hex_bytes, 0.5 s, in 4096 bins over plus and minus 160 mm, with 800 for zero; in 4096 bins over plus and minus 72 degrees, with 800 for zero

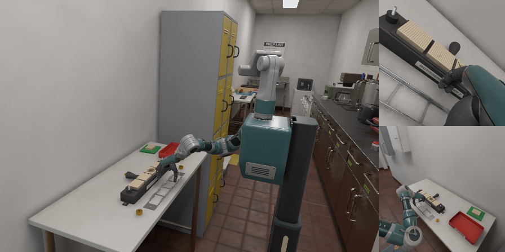R -77 605 1108, 0 100 2, -94 0 34, 68, tips 15 5 125, 24 88 126, 6 89 125, -10 40 65, -22 39 59. Base. Camera 665, 2 28 96, 100 -6 0

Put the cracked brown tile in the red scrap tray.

7FA8007398008008004A48007F18007F38148007FA7DA7F9800800800800800800800800800
